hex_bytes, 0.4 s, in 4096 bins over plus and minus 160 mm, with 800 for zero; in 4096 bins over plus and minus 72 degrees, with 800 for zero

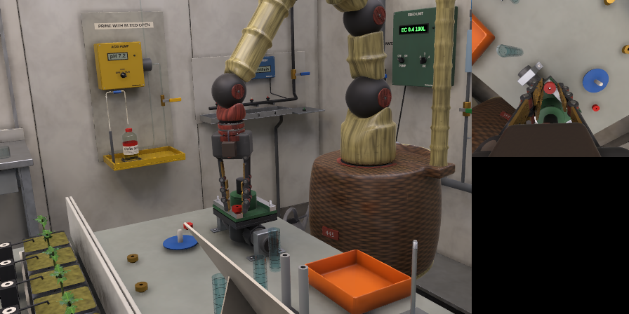R -19 379 1130, 1 100 1, -98 1 20, 34. Camera 513, -1 23 97, 100 5 0

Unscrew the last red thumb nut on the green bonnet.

7FA7F58017FD806DB6BE1
